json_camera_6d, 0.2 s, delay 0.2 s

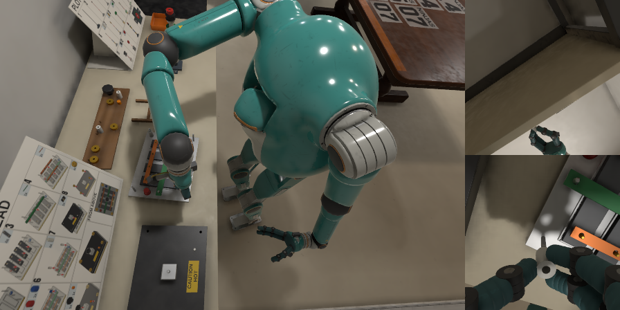R -154 99 716, -13 48 87, -43 -82 38, 5, tips 0 -12 145, 12 11 146, -12 10 147. L 134 343 905, -96 -3 -28, 24 42 -88, 126, tips 0 75 145, 12 -74 147, -12 -74 147. Base. Camera 1544, 12 -49 -86
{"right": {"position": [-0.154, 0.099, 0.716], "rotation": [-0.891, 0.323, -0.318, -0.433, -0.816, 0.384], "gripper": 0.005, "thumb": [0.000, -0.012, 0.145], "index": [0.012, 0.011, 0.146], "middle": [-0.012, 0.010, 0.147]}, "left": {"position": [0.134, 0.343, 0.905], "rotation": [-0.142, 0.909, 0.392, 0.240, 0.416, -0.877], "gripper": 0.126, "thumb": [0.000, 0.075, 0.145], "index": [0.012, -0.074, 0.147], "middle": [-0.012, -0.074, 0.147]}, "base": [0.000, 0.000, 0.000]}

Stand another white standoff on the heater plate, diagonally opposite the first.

{"right": {"position": [-0.156, 0.104, 0.723], "rotation": [-0.892, 0.327, -0.311, -0.427, -0.836, 0.346], "gripper": 0.000, "thumb": [0.000, -0.005, 0.142], "index": [0.012, 0.007, 0.145], "middle": [-0.012, 0.004, 0.145]}, "left": {"position": [0.134, 0.343, 0.905], "rotation": [-0.142, 0.909, 0.392, 0.240, 0.416, -0.877], "gripper": 0.126, "thumb": [0.000, 0.075, 0.145], "index": [0.012, -0.074, 0.147], "middle": [-0.012, -0.074, 0.147]}, "base": [0.000, 0.000, 0.000]}
